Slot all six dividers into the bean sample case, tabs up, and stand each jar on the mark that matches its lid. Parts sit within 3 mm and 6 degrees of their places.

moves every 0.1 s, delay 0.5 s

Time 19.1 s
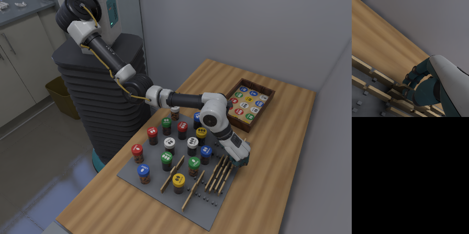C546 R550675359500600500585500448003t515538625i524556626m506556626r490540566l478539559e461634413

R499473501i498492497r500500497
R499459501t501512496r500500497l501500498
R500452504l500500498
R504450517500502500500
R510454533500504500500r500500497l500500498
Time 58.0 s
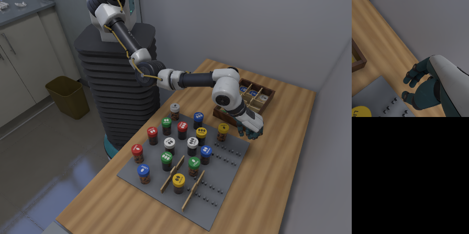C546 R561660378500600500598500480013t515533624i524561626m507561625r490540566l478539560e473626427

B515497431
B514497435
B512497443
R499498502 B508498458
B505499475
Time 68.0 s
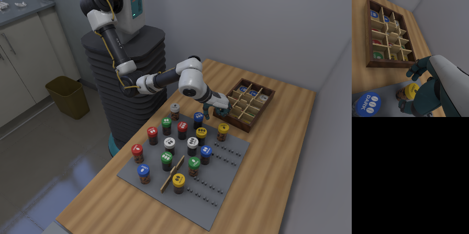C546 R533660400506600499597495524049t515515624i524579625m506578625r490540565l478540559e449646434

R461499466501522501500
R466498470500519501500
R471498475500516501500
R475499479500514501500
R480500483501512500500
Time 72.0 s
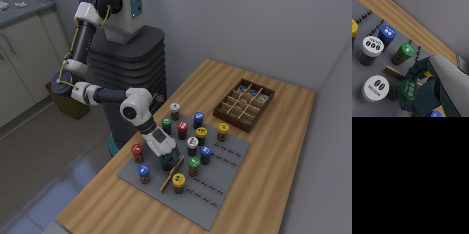C546 R488670360500600500581500441038t515519624i524571625m506572625r490540566l478540559e398630414

R483499501r500500497l500501498
R488505502t500509498l501501498
R494508502r500501497l500501498
R498508502m500495498l500501498
Ri500496499
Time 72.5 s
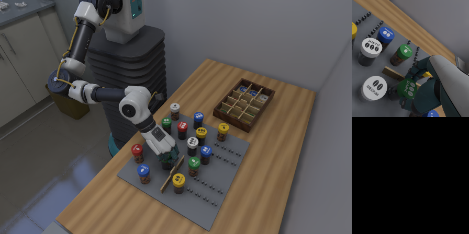C546 R487667360500600500580500441036t515521624i523571625m506571625r490540561l479540556e396626412

Rr500501499l500501498
Rt501510499
Rt501511498r500501499
Ri499496499r499501499
Rt500506499i500498500m500497499r500501500
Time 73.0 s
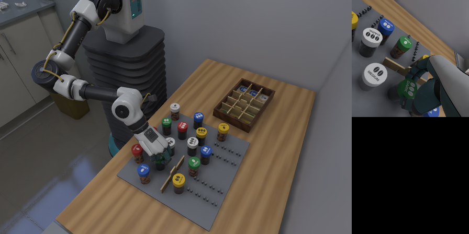C546 R482670360500600500581500441035t515521624i523571625m506571626r490541558l479541552e389618410

R500499500t500499500i500499500m500499500r500500501
R500498500t500497500i500502500m500502500
Rt500496500i500504500m500504500r500499500
R500495501t500496500i500505500m500505500
R501490501i500504500m500505500r500499501l500499501
R501485501i500503500r500500504l500498504
R500483502r500499504l501497504
R500486502r500499507l501499505
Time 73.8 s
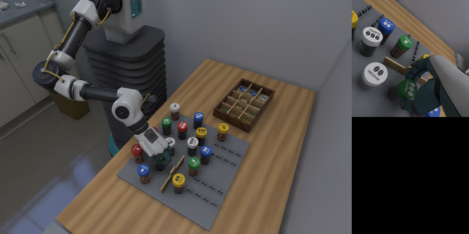C546 R482670360500600500581500441039t514519624i524572625m506573625r490542557l478542551e389618410

Ri500501500
Rl500500502
Rr500500502l500500502
hold
R501497500t501506500i500494500m500494500l500500503
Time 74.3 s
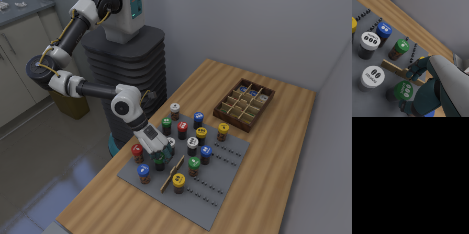C546 R482665360500600500581500441048t514515624i524577625m506578625r490541560l478539554e388611407

R505493498t501512500i500488500m500488500
R511488494t500512500m500488500
R518489489500498500500t500511500i500489500m500488500
R524494485500496501500t500508500i500496500m500495500
R525500486500495501500t500503500i500496500m500496500
R523503489500495500500t500503500i500497500m500498500
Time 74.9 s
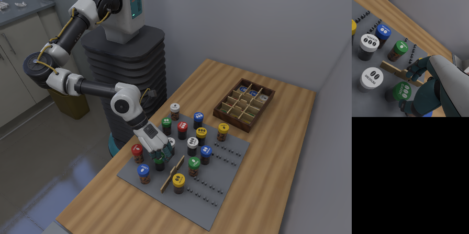C546 R482664360500600500581500441043t515518624i524575625m506575625r491540566l479539559e387608406

R515506492499495500500t500502499i499498500m500497499l500500499
R509507495499496500500t500502500m500499500
R503505498t500503499i499499499m500498499
Rt500498500i500501500m500501500l501500500
Rt500503500i500499500m500498500
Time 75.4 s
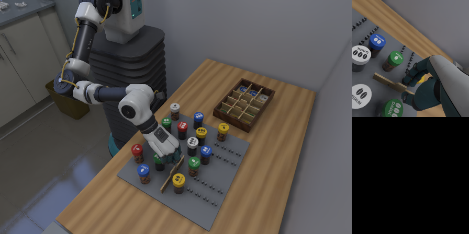C546 R491661354500600501583501445017t515531624i524563625m506562625r491540566l478539560e403627410

Rt500506498i500497499m500497499r500500498l500500498
R500498502t501510497i500495499m499495498r500500497l500500497
R500503501t500497501i500501501m500502501r500500501l500500501
R499511500l500500502
R498518499t499493502r500500502l500500502
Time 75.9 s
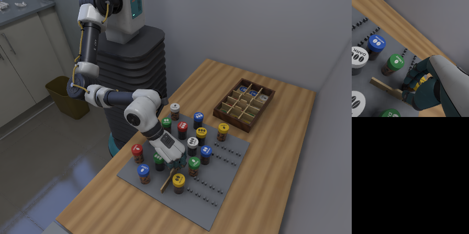C546 R495664352500600500586500449013t515533624i523561625m506560625r491540566l479539559e412632412

R499520500
R499518501
R500514501
R500509501
R500503501
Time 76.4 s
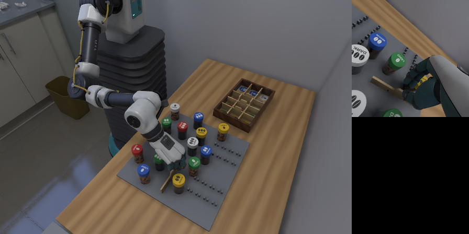C546 R495667352500600500586500449011t515534624i523561625m506560625r491540566l479539559e412633413

hold
hold
hold
R500499501t500504501i500494500m500494500
hold
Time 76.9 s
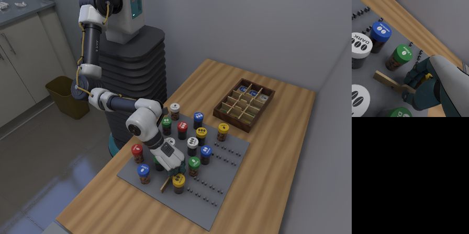C546 R495675351500600500586500449013t515533624i523561626m506561626r491540566l479539559e414636415

Rt500505500i500494500m500494500
Rt500506500i500494500m500494500
Rt500506500i500495500
Rt500505498i500497498m500498498
Rt501510496i499496497m499497497r499501498l500500498
R499497502t502514494i499495497m499495496r500500497
R499488502t502513495l501500497
